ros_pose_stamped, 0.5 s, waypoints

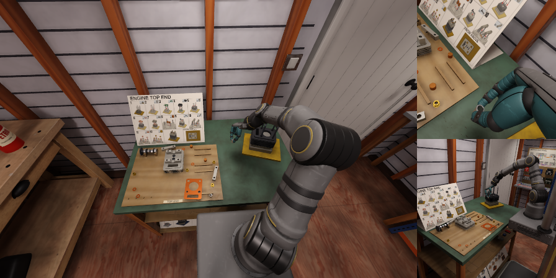R 492 1 177, -31 25 -92, 91 36 -21, 2, tips 13 28 104, 14 48 105, 5 38 55. Base. Camera 17 154 744, 65 -4 -76, -6 -100 0
pose: {position: {x: 0.4923, y: 0.0005, z: 0.1766}, orientation: {x: -0.566, y: -0.799, z: -0.015, w: 0.204}}
gripper: {position: 0.0023}
thumb: {thumb_x: 0.0130, thumb_y: 0.0283, thumb_z: 0.1043}
index: {index_x: 0.0139, index_y: 0.0485, index_z: 0.1054}
middle: {middle_x: 0.0054, middle_y: 0.0378, middle_z: 0.0547}
base: {forward: 0.0000, left: 0.0000, turn_left: 0.000}

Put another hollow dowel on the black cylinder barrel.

pose: {position: {x: 0.5454, y: -0.0789, z: 0.2235}, orientation: {x: -0.824, y: -0.536, z: -0.110, w: 0.146}}
gripper: {position: 0.0003}
thumb: {thumb_x: 0.0132, thumb_y: 0.0345, thumb_z: 0.1022}
index: {index_x: 0.0144, index_y: 0.0434, index_z: 0.1040}
middle: {middle_x: 0.0054, middle_y: 0.0373, middle_z: 0.0540}
